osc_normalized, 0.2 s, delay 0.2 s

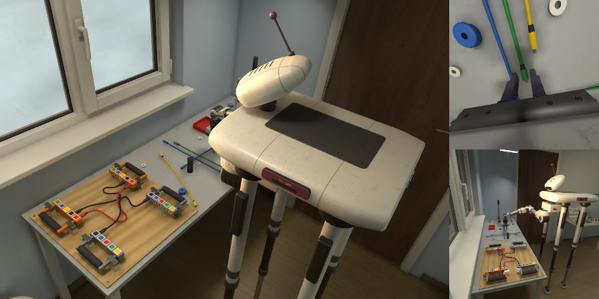R 640 -414 25, -1 0 -100, -100 1 1, 24. Base. Camera -240 837 1155, 44 -67 -60, -80 -59 7

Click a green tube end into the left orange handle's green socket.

[0.001, -0.002, -0.008, 0.000, 0.000, 0.000, 0.56, 0.000, 0.000, 0.000]
